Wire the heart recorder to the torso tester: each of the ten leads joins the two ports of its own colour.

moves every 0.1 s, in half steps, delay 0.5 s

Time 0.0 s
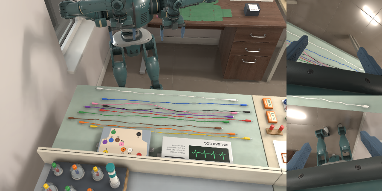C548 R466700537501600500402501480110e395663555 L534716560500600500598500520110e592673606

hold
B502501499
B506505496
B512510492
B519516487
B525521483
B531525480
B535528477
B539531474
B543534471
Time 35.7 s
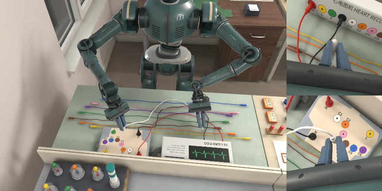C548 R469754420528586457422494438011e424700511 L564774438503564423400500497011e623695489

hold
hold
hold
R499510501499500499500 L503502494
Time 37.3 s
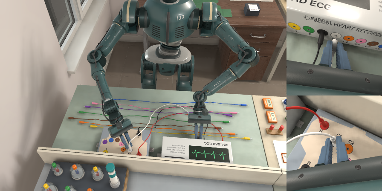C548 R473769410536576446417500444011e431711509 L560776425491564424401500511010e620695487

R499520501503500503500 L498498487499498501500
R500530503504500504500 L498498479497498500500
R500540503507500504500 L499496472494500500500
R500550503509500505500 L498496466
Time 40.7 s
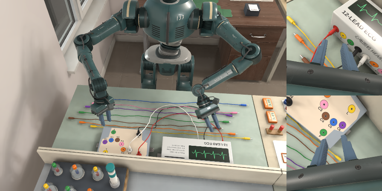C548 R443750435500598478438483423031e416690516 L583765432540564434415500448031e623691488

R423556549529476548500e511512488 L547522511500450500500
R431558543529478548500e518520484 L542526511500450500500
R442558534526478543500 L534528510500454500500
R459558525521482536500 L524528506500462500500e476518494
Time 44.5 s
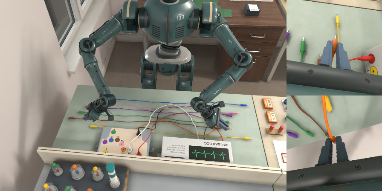C548 R413765454434575508481494402010e421692512 L598771439572564475467500405010e615700486

R572494442470522453500 L438504497500552500500
R570498442471524452500e500512503 L439508496500552500500
R568502440471524452500 L439510493500552500500
R568506440471524452500 L439514490500552500500e497490497
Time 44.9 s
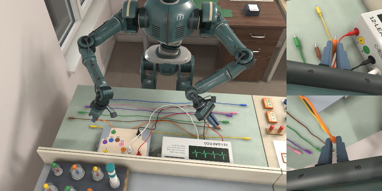C548 R429757442464593499461484409010e421690511 L584768439558564450435500424010e615696485

R567514442471522452500 L443516486500552500500
R561520442471522452500 L444520481500552500500
R553528451474520457500 L454522477503546500500e509508505
R542532460477518466500 L463522472503538500500e512518508
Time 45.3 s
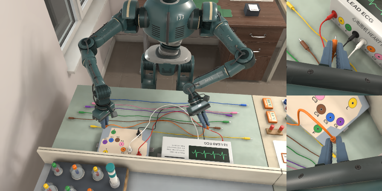C548 R444755430496598482441483421010e422692511 L571768439536564432412500453010e615695485

R528532472482512475500 L476520470500526500500
R518530481489508485500 L486516471499516501500
R508518491495504493500 L492508482
R503508497 L498502493500502500500
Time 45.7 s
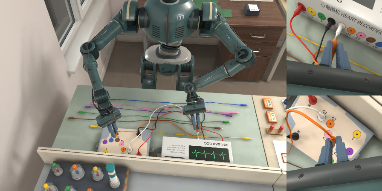C548 R458757418524589461424492436010e424700511 L559772437508564424401500489010e615693484

hold
hold
hold
hold
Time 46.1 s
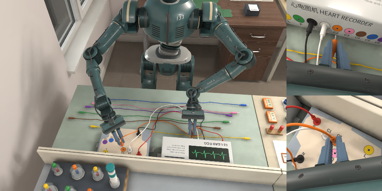C548 R464764411535577447417500444010e426708512 L553776431493564424400500510010e616696485

hold
hold
hold
R500508500499500499500 L500500492
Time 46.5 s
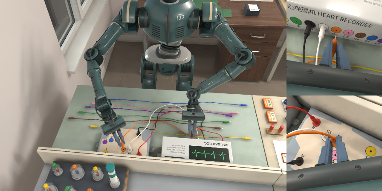C548 R465765411536577446417500445010e427709512 L553776430492564424401500511010e616696485

R500514500 L499500486501502501500
R500514500 L499500486
R501510499 L499500489
R500510500 L498500490
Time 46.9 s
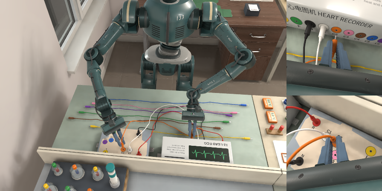C548 R465765411536577447417500445010e427708512 L553776430492564424401500511010e616696485

R500512500 L498500490
R500514500 L499500489
R501514501 L499500486
R500514500 L498498487499500499500
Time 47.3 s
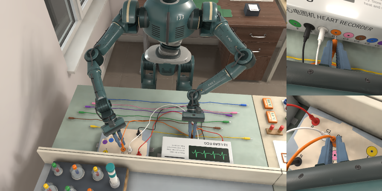C548 R465767411536576446417500445010e427710512 L553776427491565424401500512010e615696485

R500516500503498500500 L499498489
hold
L498498493
hold
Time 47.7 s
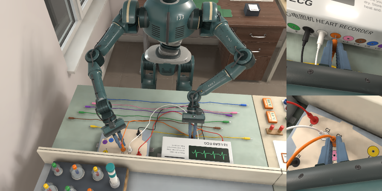C548 R465769411536576446417500445010e428711512 L552776426491565424401500512010e615696485

hold
R500518500503500503500 L498498487496500502500
R500528500 L498498479
R499538501504500504500 L497496473494500500500
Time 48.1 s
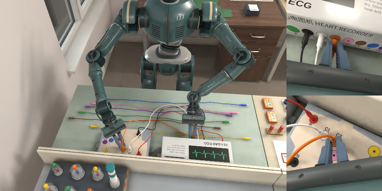C548 R465770411537576447417501444010e429712512 L552776424491565424401500512010e614696484

R500548503507500504500 L497496468494500500500
R500546503 L496496469
hold
R500532503506500503500 L498496479
R500522503504500501500 L499496486497500500500
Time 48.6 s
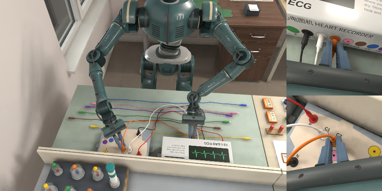C548 R465770411536576446417500444010e429712511 L552776424491565424401500511010e614696484

R499512501503500500500 L500498492500500500500
R500504500501500499510 L500498497500500500510
R500502500501500499508 L499498499500500500508
L500500500
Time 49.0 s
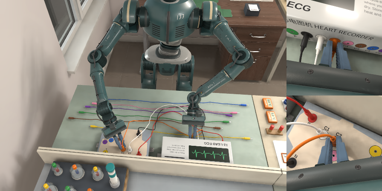C548 R465772411536576446417500444010e430713511 L552777423491564424401500512010e613696484

hold
hold
hold
hold
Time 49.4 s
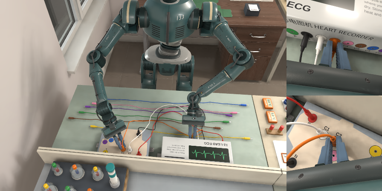C548 R465772411536576446417500444010e429713512 L552776423491565424401500512013e614696484

hold
hold
R497482503 L503490511
R495464509 L509480522500498500500
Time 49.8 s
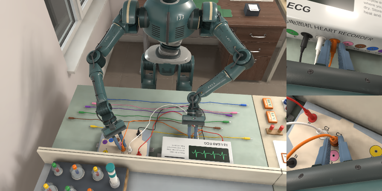C548 R465772411536576446417501444018e429713512 L552776423491565424401500512018e614696484

R488438519500500503500e460462515 L524468536500488500500
R482424532503498506500e451452521 L540466548500476500500
R470414551509492514500e446440526 L561468558500462500500
R459416574517486526500 L575476563500452500500
R446430594523482537500 L582484564500446500500e522502512
R440450607527478544513 L585490561500444500513e517504511
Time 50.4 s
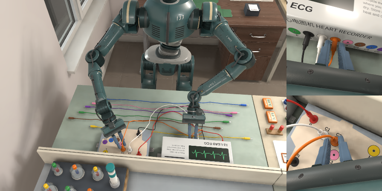C548 R464768411536576446417501445018e427711513 L553774425491565424401500511018e616694485

R434476616531476550500 L585494558499444499500
R434496616532476551500 L582500556499446499500
R434512616532476551500 L583504554500446500500
R434522616532474551500 L582506556501444499500
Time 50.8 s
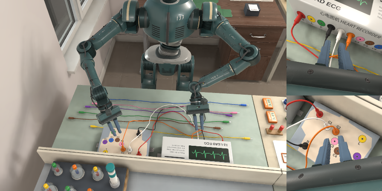C548 R459752422531582452420496440018e416699518 L564768436510565424401500487018e622693487

R436532612533474549500 L579508553501444499500
R437540608535474551500 L577510552500446500500
R440550605532476551500e492502515 L574514549500446500500
R442558602532476551500 L572518549500446500500
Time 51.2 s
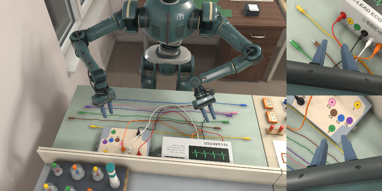C548 R444745447503597476436483425031e407689528 L584766449541564435416500446031e628695491

R445564593532476551500 L564522545500446500500e515514516
R451570583531476550500 L560524541500448500500e513510515
R461572567527478544500 L547528535500452500500
R470570551524480539500 L535528530500460500500
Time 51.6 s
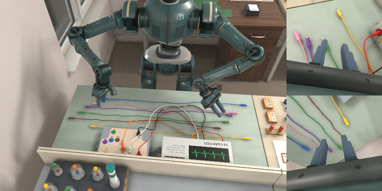C548 R433751468475597494454482413031e404688532 L598767459560565453439500421031e631698494

R481558529518486527500 L521526519500470500500
R491544516511492518500 L512522511500478500500
R496524504505496510500
hold
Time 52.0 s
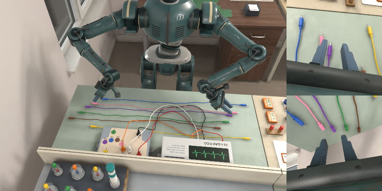C548 R422764487442581506476490404031e404692533 L612771468574565480473500404031e635701498

L499500499500500500500
hold
L500500500
R500500500500502500487 L501502501500500500487
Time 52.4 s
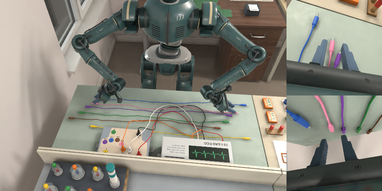C548 R417776494425566509487499401031e408699528 L618777473576564498497500400031e635704499

R494508503500506500500 L508510500500502500500
R489518503500510500500 L517520499500504500500
R490526502500508500500 L514526499
R497528500 L504528501
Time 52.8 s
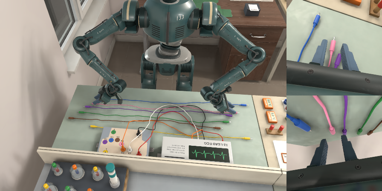C548 R417777495424564509488500401031e409700527 L618777473576564499498500400031e635704499

R500522500 L499522501
R500514500 L500512500
hold
L500504500
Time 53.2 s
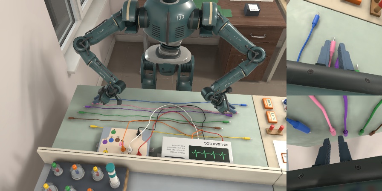C548 R416779495424564512484500401018e409701527 L619779473576564498497500400018e636705500

hold
R500502500501500499482 L500504500500502500482
hold
hold
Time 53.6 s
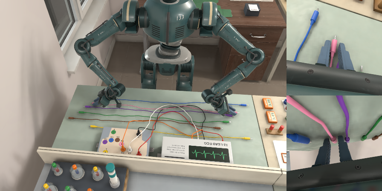C548 R415783495424564513483500402018e411703526 L620783473577564498497500400018e635707500

hold
hold
hold
R504484501 L493492502
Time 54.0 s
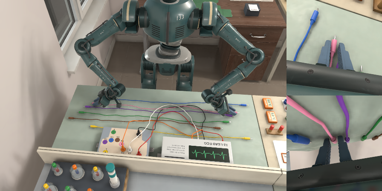C548 R415783495424564513483500402011e411703526 L620783473577564497496499400011e635707500

R508464500 L483478501
R515436489499502499500 L464460492500510500500
R523420478497502494500e491458498 L447454484500522500500
R536406460489508485500 L429458473500536500500
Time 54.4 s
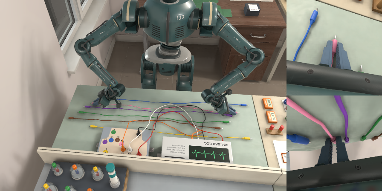C548 R415783495424564513483500401011e411703526 L620783473577564497496499400010e635707500

R546402444483514474500 L421468465501548499500e463484466
R555408425476520461500 L413476461501554499500
R558422412471522455500 L413482461500554500500
R561438404468522452500 L415490460500554500500
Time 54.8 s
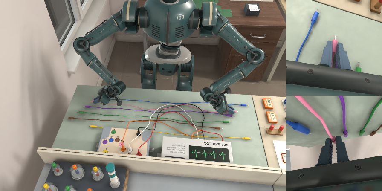C548 R417777494425565513482500402011e409700527 L616779472576564495494500400010e634706499

R561450401467522451500 L416494458500554500500
R561462398467524448500e508492488 L415496457500554500500
R558474398467524448500e511498485 L415500457500554500500
R558486398465524449500e512506484 L416502456501554501500
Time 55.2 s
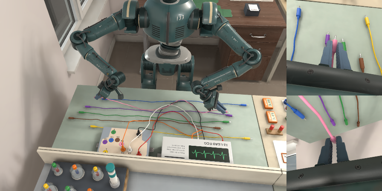C548 R426757483439578511473493404011e408691526 L600772466571564471463500407010e627703492

R558496398465524449500 L416504456501554501500
R554508400467524451500 L420506454500554500500e477480487
R552520401467524448500 L421508453500554500500
R551540403467524448500 L423510448500554500500
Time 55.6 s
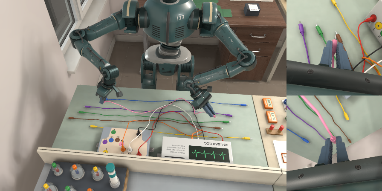C548 R439745463472596498453484413011e409688524 L583770458555564447430500428011e619701487

R548558409467522451500 L425514448501554501500
R538572426471520457500 L437516448500548503500
R527580449477516468500 L451514450499540501500
R516572471486510482500 L468514458500528500500
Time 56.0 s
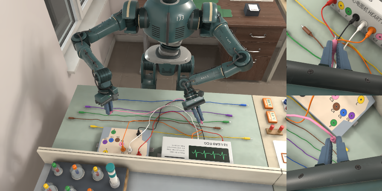C548 R451743441505597477433486427011e412690521 L565771449531564430408501460011e613698484

R509554487493504493500 L483512465500516500500
R504530496 L493506480
R500514500 L498502493501502501500
hold
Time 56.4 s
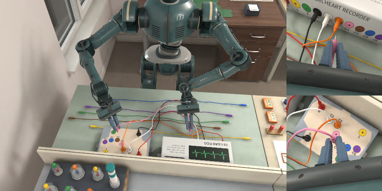C548 R460753423531583453420497441011e416702519 L550774438503564424400500497011e610696483

L500500500500500500500
hold
hold
hold
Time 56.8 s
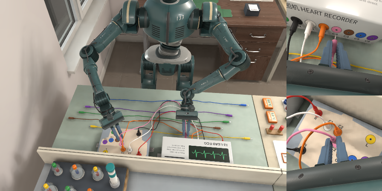C548 R462764418536576446417500445011e419710518 L545776431492564424401500511011e608696482

hold
hold
R500508500 L501502493
R501516501500500497500 L499502486
R501516501 L499500486501502501500
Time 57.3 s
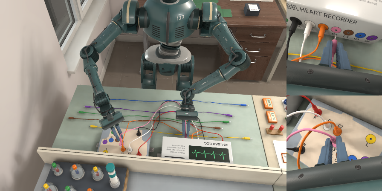C548 R462764418536577446417500445011e420710518 L545776431492564424401500511011e608696482

R500510500499500499500 L499500489
R500508500 L501500490
R500512500 L498500490
R500514500 L498498487
R500514500 L499498486
R500514500503500500500 L499498486499500499500
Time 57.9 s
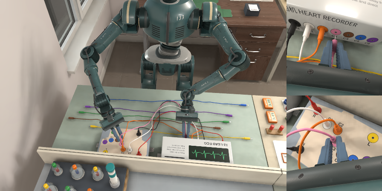C548 R462767419536576446417501444011e420711519 L545777428491565424401500512011e608695482

R500514500 L499500489
hold
R501508501 L500500494
hold
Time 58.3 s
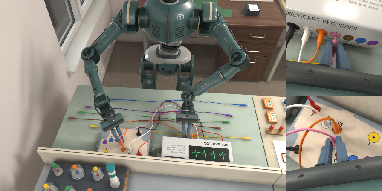C548 R462769419536576446417500444011e420712519 L545777427491565425401500512011e608695482

hold
R501518501503500503500 L498500487497500500500e490496496
R501528501 L499498480
R501536501506498503500 L497498473496500502500
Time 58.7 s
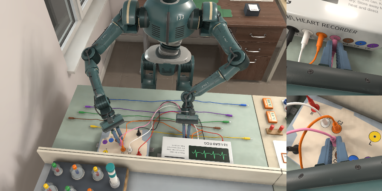C548 R462770419536576446417501445011e421713519 L544777425491565424401500512011e607695482

R500544503509498502500 L497496468494500500500
R500540503 L497496470
hold
R500532503506500503500e504500496 L498498479496500502500
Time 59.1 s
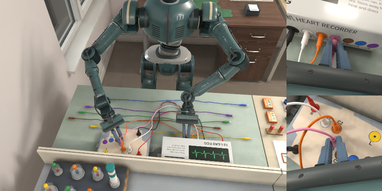C548 R462770419536576446417500445011e421713518 L544777425491565424401500512011e606695482

R501522501504500501500 L499498486499500501500
R501512501503500500500 L498498493
R501506501503500500510 L500500497500500500510
R501502501503500500507 L500500500500500500507
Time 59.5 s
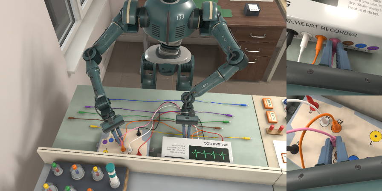C548 R462772419536576446417500444011e422714518 L544777424491565424401500512011e605695481

hold
hold
hold
hold
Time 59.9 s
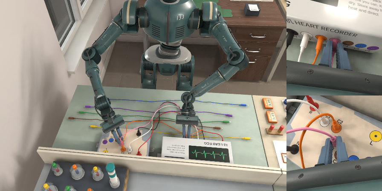C548 R462772419536576446417500445011e421713518 L544777424491565424401500512011e606695481

hold
hold
hold
hold
